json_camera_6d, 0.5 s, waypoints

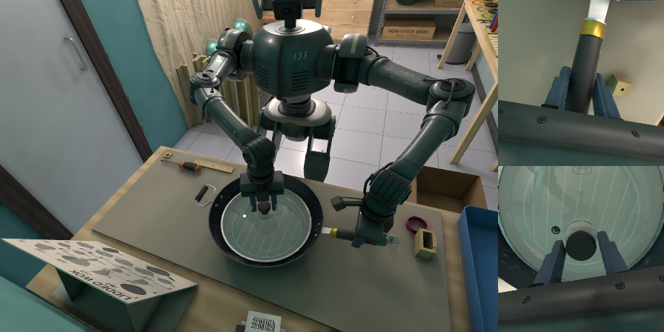R 44 115 767, 10 71 69, 99 -8 -7, 44. L 281 184 691, -1 67 74, 39 -68 62, 30. Base. Camera 748, -10 -71 -69
{"right": {"position": [0.044, 0.115, 0.767], "rotation": [-0.005, -0.698, 0.716, 0.995, -0.076, -0.067], "gripper": 0.044}, "left": {"position": [0.281, 0.184, 0.691], "rotation": [-0.921, -0.296, 0.255, 0.390, -0.678, 0.623], "gripper": 0.030}, "base": [0.000, 0.000, 0.000]}

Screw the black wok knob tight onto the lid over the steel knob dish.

{"right": {"position": [0.043, 0.115, 0.767], "rotation": [-0.874, -0.270, 0.404, 0.476, -0.648, 0.595], "gripper": 0.044}, "left": {"position": [0.281, 0.184, 0.690], "rotation": [-0.921, -0.295, 0.255, 0.390, -0.677, 0.624], "gripper": 0.025}, "base": [0.000, 0.000, 0.000]}
